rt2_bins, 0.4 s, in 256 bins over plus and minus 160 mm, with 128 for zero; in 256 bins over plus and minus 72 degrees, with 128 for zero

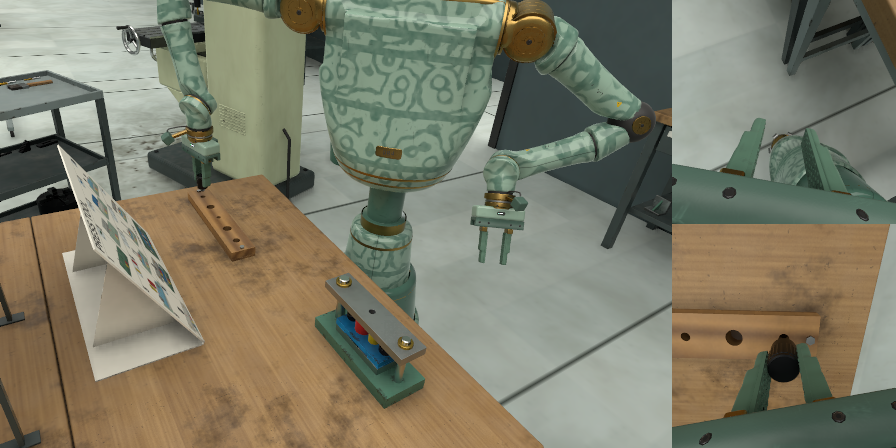R 81 -498 78, 0 -1 -100, -50 -87 1, 27. L 171 279 65, 46 9 -88, 17 -99 -1, 39. Base. Camera 1174 89 699, -84 -16 -52, -23 97 8

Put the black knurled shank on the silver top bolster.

0 128 128 136 128 128 128 201 128 128 128 128 128 128 165 128 128 128
